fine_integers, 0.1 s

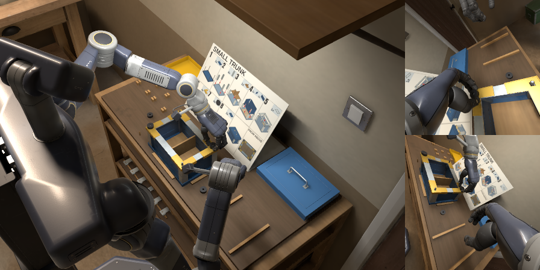R 412 -148 218, 0 0 -100, 77 63 0, 34, tips 15 22 124, 23 71 126, 7 72 125, -10 40 66, -21 39 59. L 517 49 137, 0 0 -100, -32 95 0, 16, tips 16 -31 124, 24 -61 125, 7 -63 125, -10 -42 56, -22 -42 51. Base. Camera -33 -646 1222, 38 53 -76, 81 -59 0
41212,-14819,21792,13427,28396,53,3385,1488,2237,12414,2348,7084,12568,679,7160,12545,-992,4023,6581,-2114,3930,5928,51684,4895,13713,5072,-30991,-33,1560,1593,-3136,12406,2397,-6134,12545,655,-6258,12484,-1030,-4221,5575,-2191,-4175,5052,0,0,0

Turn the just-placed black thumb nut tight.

41207,-14803,21795,13424,28393,41,3424,1498,2201,12494,2351,7080,12570,677,7165,12541,-998,4021,6526,-2171,3935,5863,51820,4933,13960,7898,-30445,-130,1542,1693,-3036,12406,2397,-6334,12545,655,-6358,12484,-927,-4220,5576,-2121,-4097,5087,1,7,-1
